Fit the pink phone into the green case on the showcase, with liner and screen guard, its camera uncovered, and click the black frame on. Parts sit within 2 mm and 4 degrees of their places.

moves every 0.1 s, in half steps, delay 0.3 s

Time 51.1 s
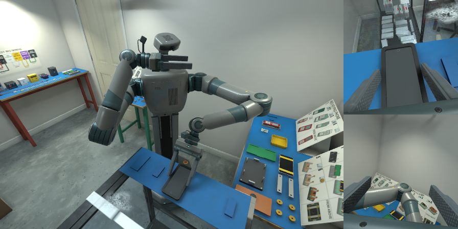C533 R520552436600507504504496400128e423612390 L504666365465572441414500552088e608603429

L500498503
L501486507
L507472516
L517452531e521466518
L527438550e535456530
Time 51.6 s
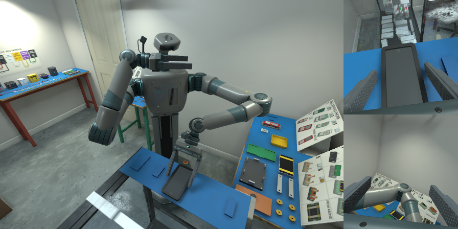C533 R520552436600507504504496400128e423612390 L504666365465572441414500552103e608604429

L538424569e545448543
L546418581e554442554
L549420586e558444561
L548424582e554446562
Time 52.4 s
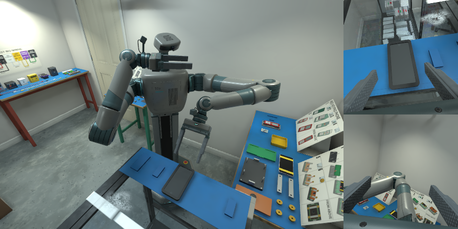C533 R520552436600507504504496400128e423612390 L516646383464572440414500551103e620590441

hold
hold
hold
hold
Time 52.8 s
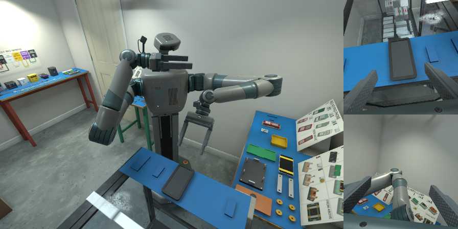C533 R520552436600507504504496400128e423612390 L519642388464572441414500552103e625586447

hold
hold
hold
hold
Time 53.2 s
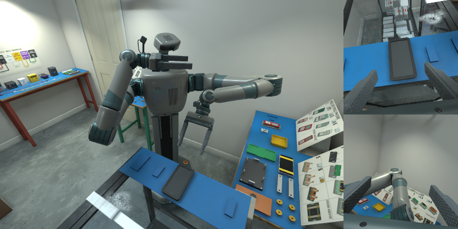C533 R520552436600507504504496400128e423612390 L519641388464572441414500552103e625586447

hold
hold
hold
hold
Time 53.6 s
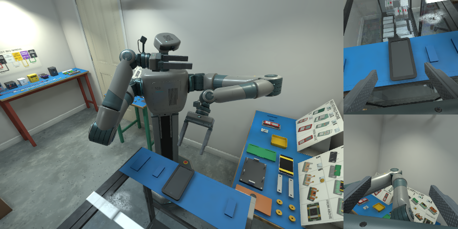C533 R520552436600507504504496400128e423612390 L519641388465572441414500552103e625586447

done
